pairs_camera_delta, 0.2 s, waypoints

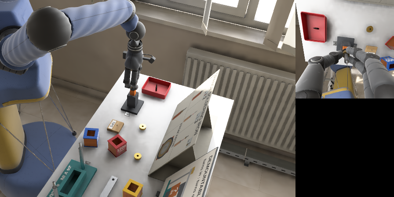R -61 -69 1580, -5 73 68, -30 64 -71, 7, tips 0 -16 176, 15 13 177, -15 16 178. Camera 1182, 5 -73 -69

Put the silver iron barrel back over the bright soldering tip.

position x=+2 y=+0 z=+1 rotation rx=-0.9 ry=+14.1 rz=+13.5 grip=-7 thumb thumb_x=+0 thumb_y=+12 thumb_z=-5 index index_x=+0 index_y=-10 index_z=-4 middle middle_x=+0 middle_y=-13 middle_z=-5
